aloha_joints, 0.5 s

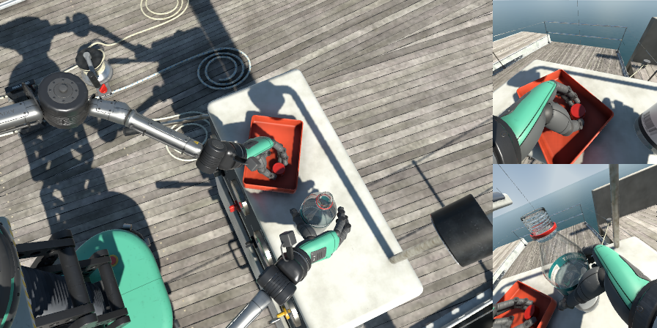R joints 53 29 -48 64 -126 27 -116, 720 -136 100, 35 75 -56, 91 -42 1, 94, tips 15 -10 123, 21 98 125, 4 99 126, -13 97 121, -27 92 108. L joints 76 14 -97 57 34 -43 121, 698 27 23, 34 -47 -81, -81 -58 0, 30, tips 13 -23 125, 23 -69 125, 6 -68 125, -10 -43 56, -22 -42 51. Torso joints 339. Camera 471 -287 1065, 14 32 -94, 91 -41 0
[1.331, 0.252, -1.698, 0.995, 0.591, -0.754, 2.109, 0.31, 0.013, -0.023, 0.125, 0.023, -0.069, 0.125, 0.006, -0.068, 0.125, -0.010, -0.043, 0.056, -0.022, -0.042, 0.051, 0.924, 0.507, -0.830, 1.114, -2.206, 0.477, -2.016, 0.98, 0.015, -0.010, 0.123, 0.021, 0.098, 0.125, 0.004, 0.099, 0.126, -0.013, 0.097, 0.121, -0.027, 0.092, 0.108, 0.339]

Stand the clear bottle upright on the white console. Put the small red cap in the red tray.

[1.329, 0.249, -1.698, 0.987, 0.595, -0.751, 2.105, 0.52, 0.015, -0.014, 0.124, 0.023, -0.078, 0.125, 0.006, -0.082, 0.125, -0.010, -0.041, 0.062, -0.021, -0.039, 0.054, 0.923, 0.516, -0.829, 1.123, -2.197, 0.481, -2.020, 1.00, 0.015, -0.012, 0.123, 0.021, 0.106, 0.124, 0.004, 0.107, 0.125, -0.013, 0.107, 0.122, -0.028, 0.105, 0.102, 0.338]
